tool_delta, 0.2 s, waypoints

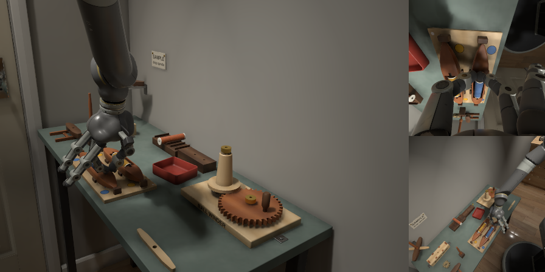R -242 392 838, -16 96 21, -81 0 -59, 0, tips 0 -12 175, 30 114 166, 0 8 178, -30 110 168. Camera 454, 1 34 94, 100 -3 0

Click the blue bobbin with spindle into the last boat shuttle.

R495499501500500500501t500501500i500502499m500497499r500500500
